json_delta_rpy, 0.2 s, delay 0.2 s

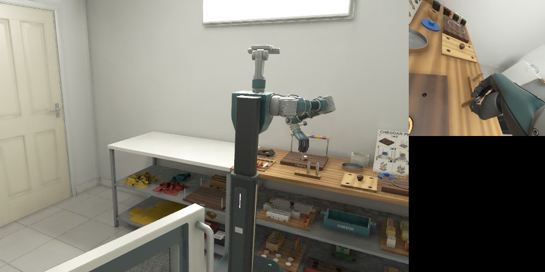R 475 -188 939, -4 -6 -100, -58 -81 7, 10, tips 15 33 124, 22 59 125, 4 58 125, -12 53 122, -28 55 109. Base. Camera -1619 -612 1523, 84 48 -23, 50 -87 1

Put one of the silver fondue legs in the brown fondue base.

{"arm": {"position": {"x": 43.6, "y": 3.6, "z": 13.0}, "rotation": {"roll": -0.1, "pitch": 0.1, "yaw": 10.3}, "grip": 0.00}}
